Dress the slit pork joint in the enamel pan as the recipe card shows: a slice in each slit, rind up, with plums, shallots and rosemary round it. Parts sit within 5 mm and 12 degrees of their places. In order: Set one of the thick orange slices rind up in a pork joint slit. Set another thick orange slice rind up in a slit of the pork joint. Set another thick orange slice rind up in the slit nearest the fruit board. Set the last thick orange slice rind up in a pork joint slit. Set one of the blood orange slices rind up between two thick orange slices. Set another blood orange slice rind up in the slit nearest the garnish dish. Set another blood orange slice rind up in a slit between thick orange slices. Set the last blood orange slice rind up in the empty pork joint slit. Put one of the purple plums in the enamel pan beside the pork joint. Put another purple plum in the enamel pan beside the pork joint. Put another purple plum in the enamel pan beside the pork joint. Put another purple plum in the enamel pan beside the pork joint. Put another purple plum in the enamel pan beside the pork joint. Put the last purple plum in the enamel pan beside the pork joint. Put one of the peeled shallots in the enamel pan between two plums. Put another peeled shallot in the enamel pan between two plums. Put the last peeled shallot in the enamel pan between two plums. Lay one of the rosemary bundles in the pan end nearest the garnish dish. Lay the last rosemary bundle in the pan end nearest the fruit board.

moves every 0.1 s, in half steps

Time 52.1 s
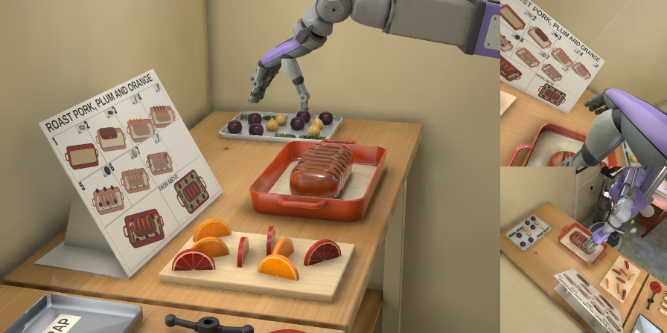C520 R512605642500600500416500554093t515490622i521603619m504605623r487605619l472601598e562559630

R503498501
B505499500
B517498500
B531496500
B541495501
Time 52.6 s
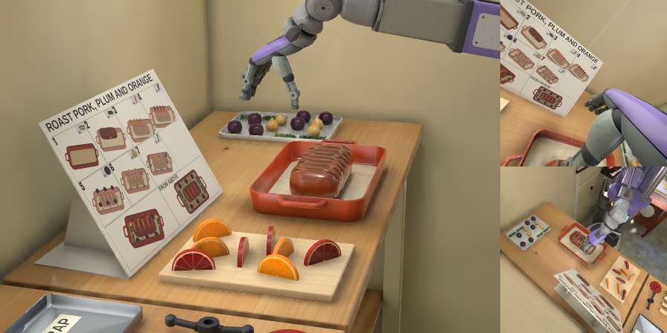C520 R505605647500600500416500554093t515490622i521603619m504605623r487605619l472601598e557559634

B543495501
B536496500
B523497500
hold
hold
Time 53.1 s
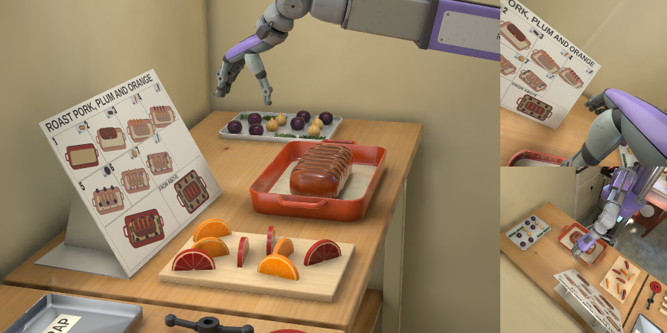C520 R495605656500600500416500554093t515490622i521603619m504605623r487605619l472602598e545559643

hold
hold
hold
hold
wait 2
Ri499500500m500496501r500499500
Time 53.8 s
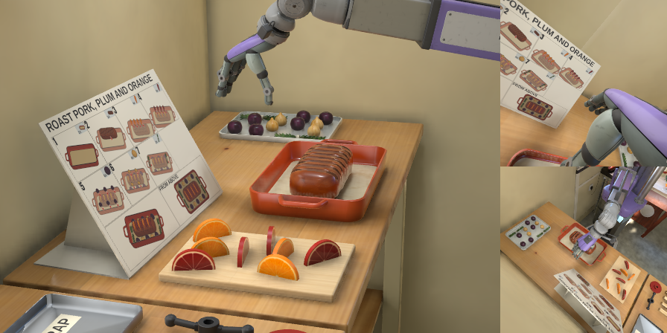C520 R495605656500600500416500554093t515490622i521603619m504605623r487605619l472602598e545559644

Ri497500500m500479500r500485503l500495503
Ri496500500m501449487r500456498l502473507
Ri496500500m502442471r503435474l506447497
Ri497500500m502458470r504445459l509442476
Rr503472466l507461470
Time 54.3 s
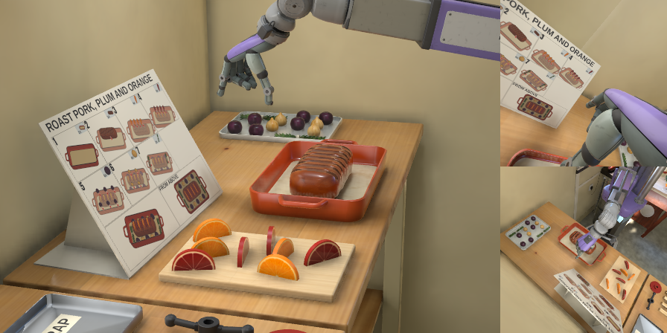C520 R495605656500600500416500554067t515490622i516603619m506541596r490535592l478542590e545559644

Rm501494491r502492480l504484477
Rm500496493r500498493l502496491
Rt500501500i500499500r500499495l502497493
R500504491t500505500i500496501r500499497l502498495
R498512479500502500500t500508500i500493502m500500498
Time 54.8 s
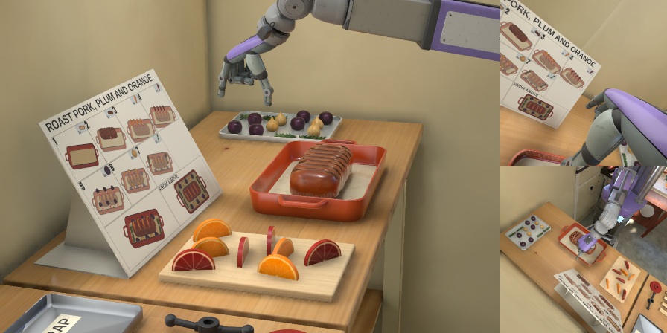C520 R495606654500600500416500554060t515493622i516601619m506536588r491531578l481532571e545560643

R490524456500510500500t500510500i500491503
R485536435500518500500t500511500
R478548414500526500500t500511500i499494501
R476556401500532500500t500511500i499493501
R473560396500534500500t500509500i500492501
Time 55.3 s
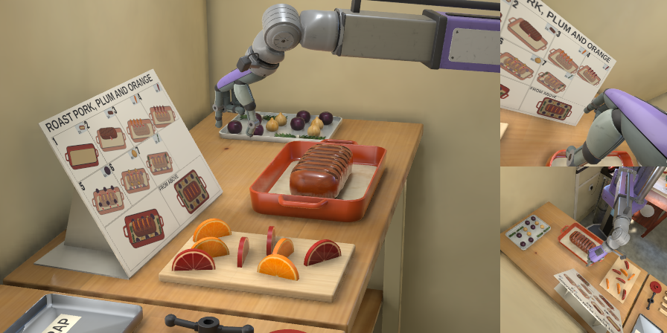C520 R489617635501600500428500570038t515509622i515589622m506537587r491531578l481532571e538568625

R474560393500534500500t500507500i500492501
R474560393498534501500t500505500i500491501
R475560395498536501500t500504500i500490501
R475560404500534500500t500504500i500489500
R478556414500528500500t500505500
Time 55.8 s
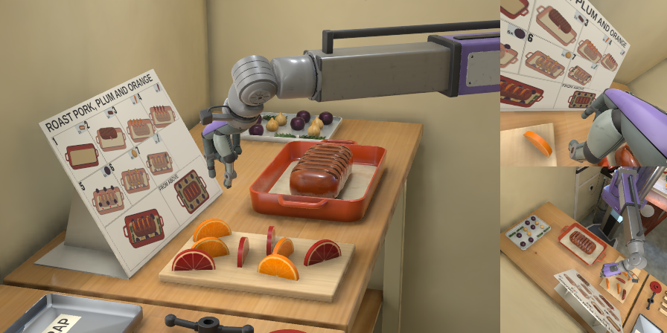C520 R483633609500600501452500588023t515517622i515574623m506537587r491531578l481532571e525581597

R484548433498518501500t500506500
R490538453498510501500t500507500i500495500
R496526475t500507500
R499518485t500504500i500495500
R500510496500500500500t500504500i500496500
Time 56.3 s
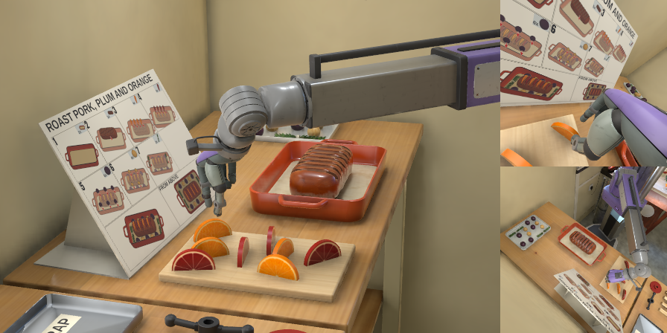C520 R480641600500600500458500591011t515526622i515567623m506537587r491531578l481532571e519590585

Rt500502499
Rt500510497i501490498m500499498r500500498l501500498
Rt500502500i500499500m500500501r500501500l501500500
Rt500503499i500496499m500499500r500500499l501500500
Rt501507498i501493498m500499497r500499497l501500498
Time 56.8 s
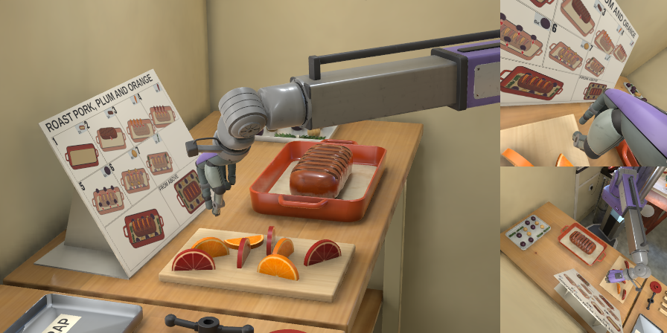C520 R480642600500600500458500591001t515532621i516561622m506536586r491532577l482532570e519590585

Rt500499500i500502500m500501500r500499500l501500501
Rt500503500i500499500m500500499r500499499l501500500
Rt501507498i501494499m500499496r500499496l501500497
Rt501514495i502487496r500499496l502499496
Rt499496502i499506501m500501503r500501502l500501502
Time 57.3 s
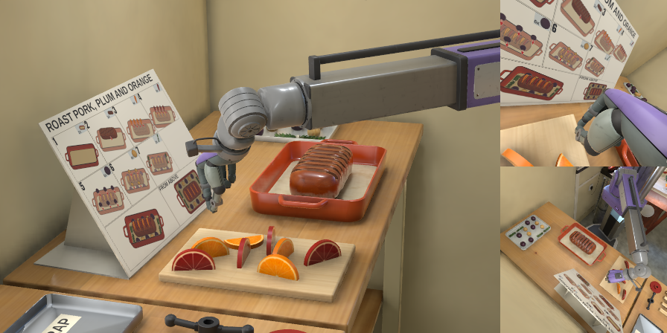C520 R480642600500600500458500591000t516541618i517553620m506535581r492530574l482531566e519590585

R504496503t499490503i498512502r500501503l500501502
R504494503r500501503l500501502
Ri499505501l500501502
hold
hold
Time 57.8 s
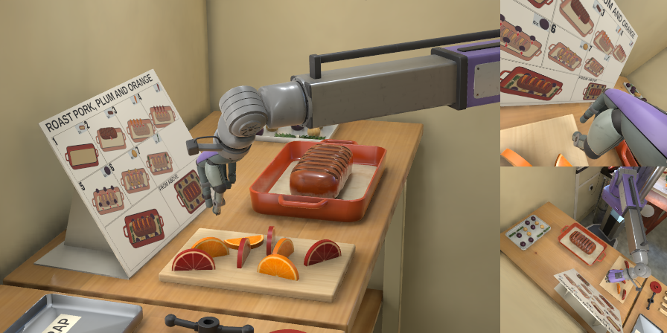C520 R480641600500600500458500591005t515531621i515565623m506537587r492531578l482533570e519590585

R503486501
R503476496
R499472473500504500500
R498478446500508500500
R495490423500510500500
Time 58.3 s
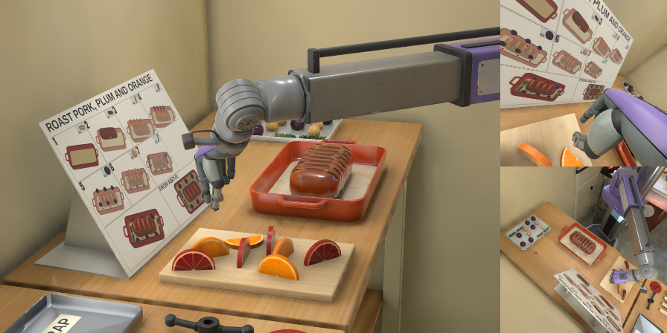C520 R480637595500600500460500592005t515531622i515565623m506537587r492531578l481533570e518586580

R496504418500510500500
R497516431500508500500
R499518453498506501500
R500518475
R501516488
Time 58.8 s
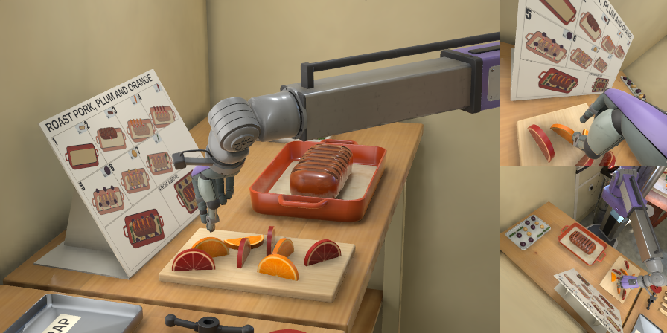C520 R479641579500600500466500594005t515531622i515565623m506537587r492531578l481533570e515589566

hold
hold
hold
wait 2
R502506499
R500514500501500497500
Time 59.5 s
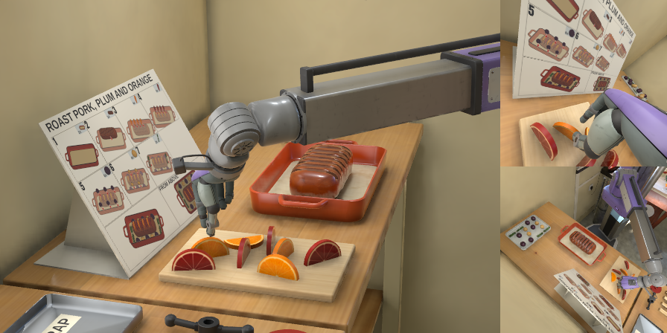C520 R479643579500600500466500594005t515531622i515565623m506537587r492531578l481533570e515590566

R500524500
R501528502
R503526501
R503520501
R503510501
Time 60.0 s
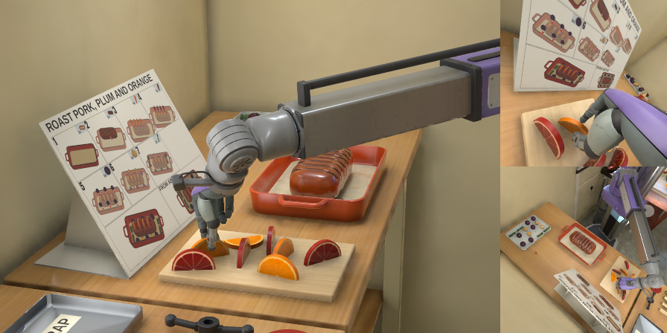C520 R479649579501600500466500594005t515531622i515565623m506537587r492531578l481533570e514596565

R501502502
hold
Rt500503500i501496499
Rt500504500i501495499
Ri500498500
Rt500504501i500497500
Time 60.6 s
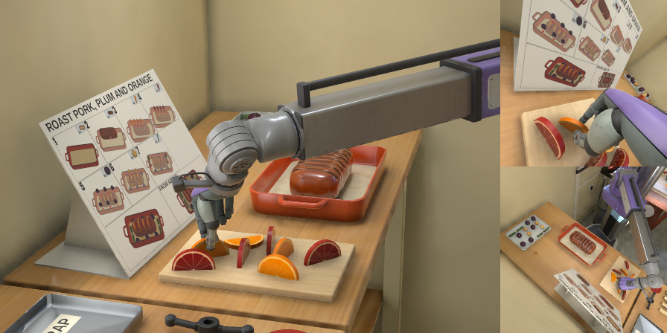C520 R479649579501600500466500594000t515534622i516562622m506537587r492531578l481533570e514597565

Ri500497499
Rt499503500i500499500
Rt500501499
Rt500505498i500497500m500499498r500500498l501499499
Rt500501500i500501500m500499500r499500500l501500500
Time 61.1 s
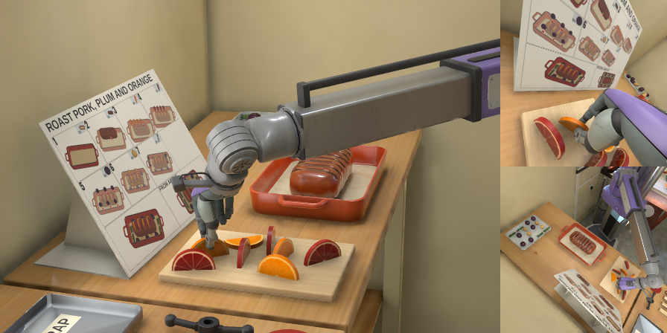C520 R479649579501600500466500594000t515538621i516560622m506536587r492531578l482532570e514597565

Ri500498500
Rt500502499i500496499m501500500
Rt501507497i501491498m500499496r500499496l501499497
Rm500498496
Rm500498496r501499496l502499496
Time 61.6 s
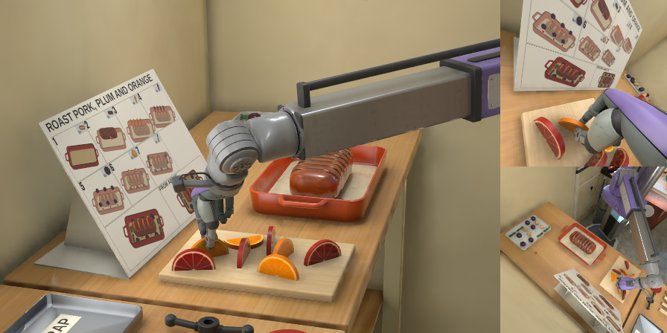C520 R479649579501600500466500594000t515538621i517557621m506535584r491531575l482531567e514597565

Rt501505499i501496499m500498496r500499496l502500496
Rt500504499i500498499m500498496r500499496
Rt500503500i500499500m500499496r500499496
R503494501t500505498i500498499m500500498l500500501
R504482503t501508497i501495498m500500498r500500497l500499500
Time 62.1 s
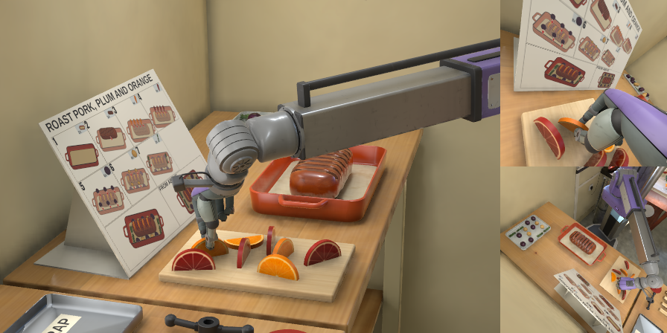C520 R479649579501600500466500594000t515538622i516558621m506533579r492529572l483531563e514596565

R508470511i501494498m500500497r500500496l500500499
R525462539500506500500i501493498m500499496l501500498
R546460568500512500500m500499496r500499496l501500498
R562460594500520500500m500500496r500500496l501500498
R571464605500526500500
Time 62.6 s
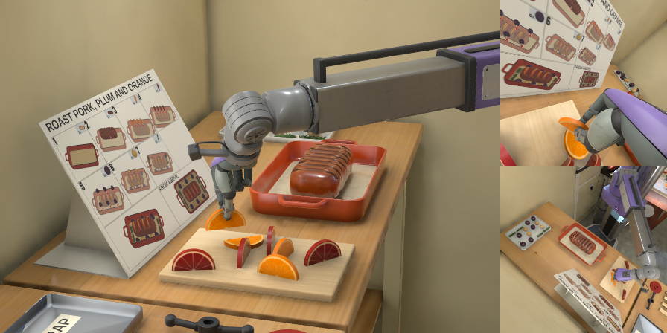C520 R488640593501600500475500597000t515539621i516557621m506533574r492529567l483531560e521589575

R575470614500530500500
R578472615500532500500
R578472615502530499500
R576472616502530499500
R577474617502532499500
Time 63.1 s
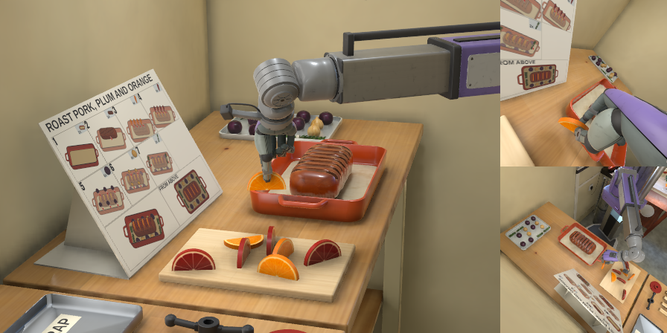C520 R507633622500600499501501600000t515539621i516557621m506533573r492529567l483531559e534583599

R577474617502532499500
R579472616502530499500r500500497
R578472615502530499500
R574478612500528500500
R569482606501526497500
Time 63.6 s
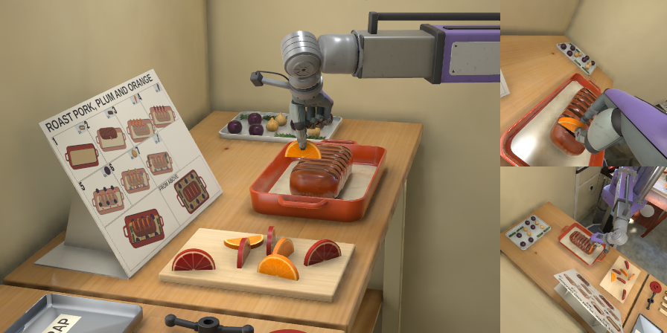C520 R524628648500600499524501597000t515539621i516557621m506533573r492529566l483531559e546578624

R556488586501518497500
R541496564
R526504540
R517508523
R507506510
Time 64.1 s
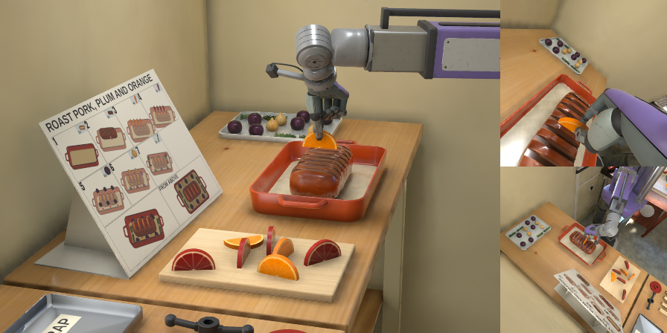C520 R534628662501600499532500595000t515539621i516557621m506533573r492529566l483531559e553578636

hold
R501500502
hold
hold
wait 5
R499504494496506502500
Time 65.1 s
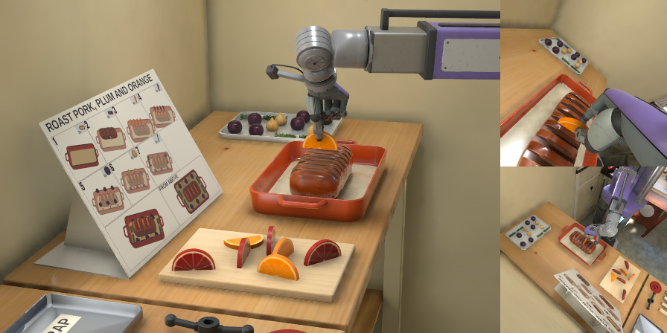C520 R534628662501600499532500595000t515539621i516557621m506533573r492529566l483531559e554579636

R496512488492510502500
R495522491
R499530498496502500500
R503534501
R503532501
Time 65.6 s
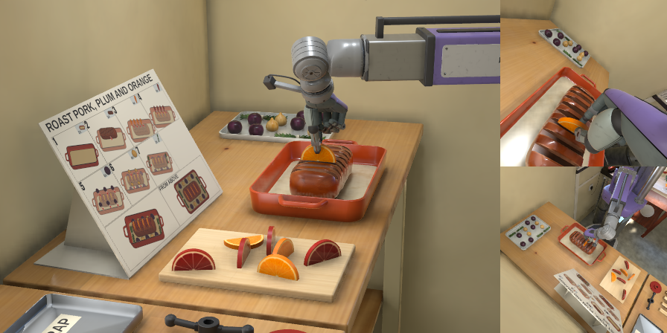C520 R533635661500600495536504593000t515539621i516557621m506533573r492529566l483531559e552583637

R503526501
R503518501
R501508502
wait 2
R503498501
hold
Rt500503499i500497499r500500499
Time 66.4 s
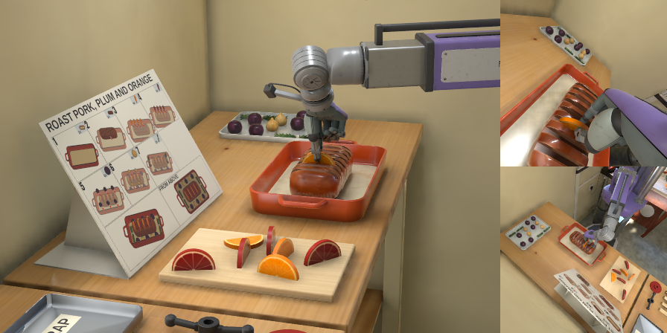C520 R533638661500600495536504593000t515539621i516557621m506533573r492529566l483531559e552586637

R502500499t501500500i500501500r500500501l501500500
R502502499t500499500r499500500l499500500
Rr500500499l499500500
Rt500499500i500501500r500500499l501500500
Rt500499500l501500500
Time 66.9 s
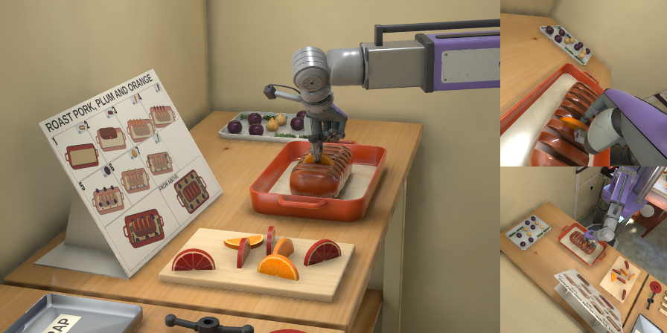C520 R533639660500600495536504593000t515537622i516559621m506533573r492529566l483531558e552587637

R502494504t500495500i500506501m500500501r500500501l501500501
R501490502t500490500i499510501m500500506r499501504l500501504
R503484501t500494500i499507501m500501505r499501506l500501506
R503478501r499501506l500500504
R501476502m500501506r499502505l500500506
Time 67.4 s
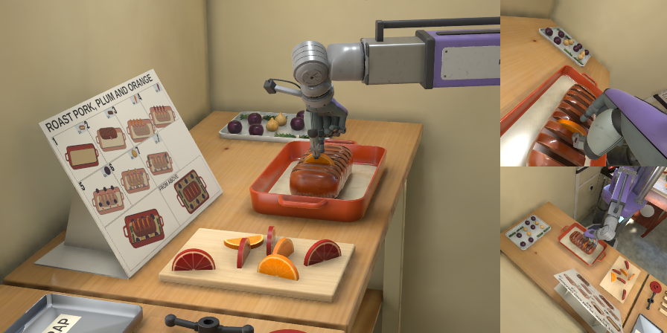C520 R533636660500600495536504593006t515530622i516568622m507534578r492530572l482531563e552584637

R501476502m500501506r500501503l500500505
R503484501t500499500i500499500m500502507r500501503l500500505
R503490501i500498500m500501503r500500502l500501502
Rm500501503r500500502l500501502
Rl500501502
Rr500500501l500501502
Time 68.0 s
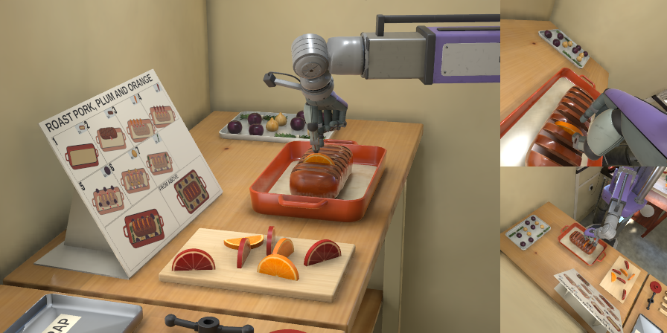C520 R533633661500600495536504593007t515529622i516566623m507536587r491531578l482532569e552582637

R502498499t500501500i499503500
R500488491500498500500i500499500
R496478480500494500500i500499500
R488478452501482497500i500499500
R481484424500466496500i500502500
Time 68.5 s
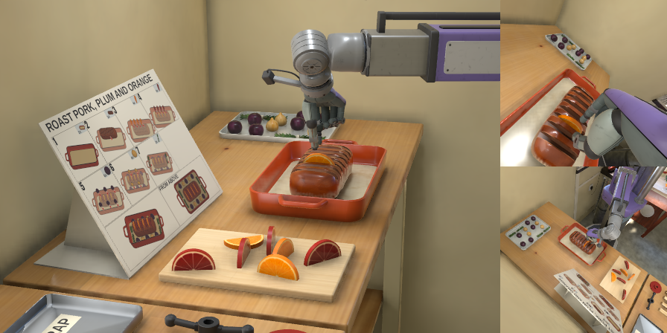C520 R531630654502600496528504596006t515530622i515566623m507536587r491531578l482532570e551579632

R474494401501452493500t500505499i500498500m500500498r500499498l501500499
R472502394501444493500t500500501i500502500m500501500r500500499l501500501
R472508390501442493500i500499500
R473512392501442493500t500502500i500498500m499500500l500500501
R472514390501440493500t500499500i500498500m500500501
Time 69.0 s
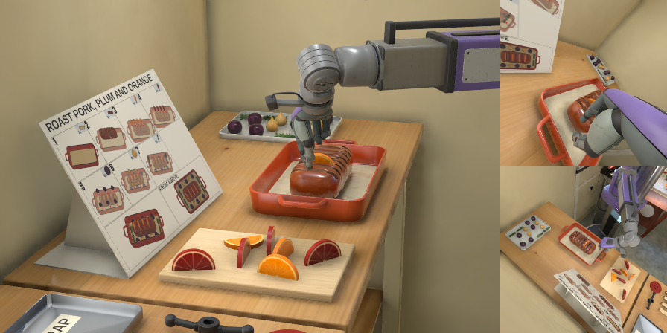C520 R524631627510600500480502598004t515532622i515565623m506536586r491532578l482532570e553580610

R471514388502440492500
R472512390503440494500t500498500
R472514390503440494500
R472514390504440495500
R472516390504440495500
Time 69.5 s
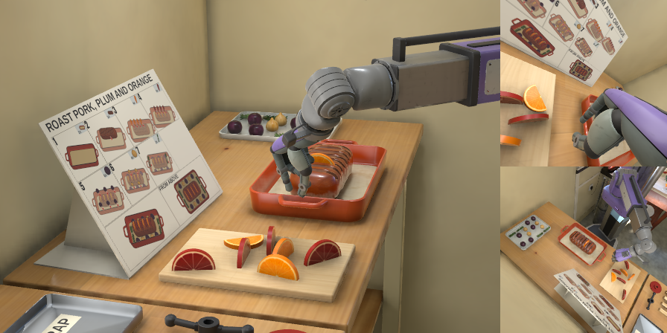C520 R517635599513598511434500575005t515530622i515565623m507536587r491532578l482532570e554584588

R473516392503442496500
R474518398504448498500
R479520416502464499500
R485520435500480500500
R490518460500492500500
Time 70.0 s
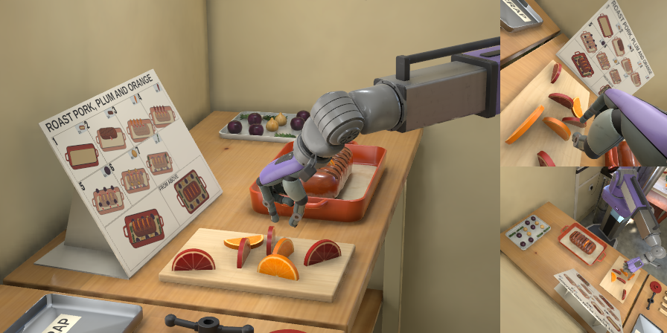C520 R511640577511598518413500550005t515530622i515565623m507536587r491532578l482532570e554588572

R496516480
R498510492
R500502500498500501500
hold
hold
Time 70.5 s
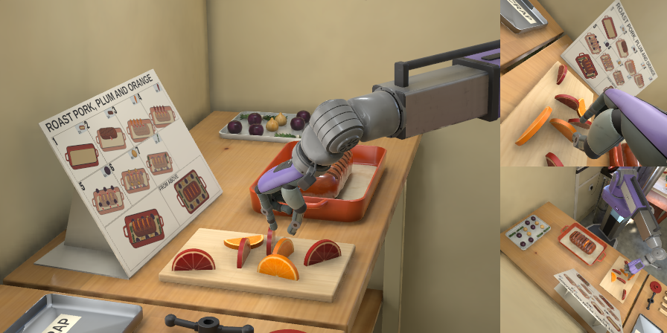C520 R511642575510598518413500550005t515530622i515565623m507536587r491532578l482532570e553590569

hold
R500506500
R501514497498500501500
R501524497
R502528499
R501526502
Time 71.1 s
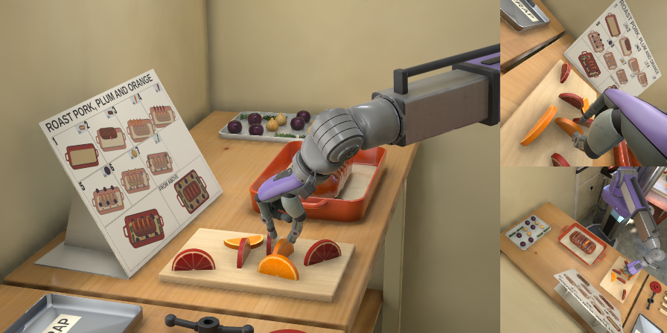C520 R511646575510598518413500550005t515530622i515565623m507536587r491532578l482532570e553594569

R501518502
R501510502
hold
hold
Rt500502500i500498500
Rt500505500i501495499
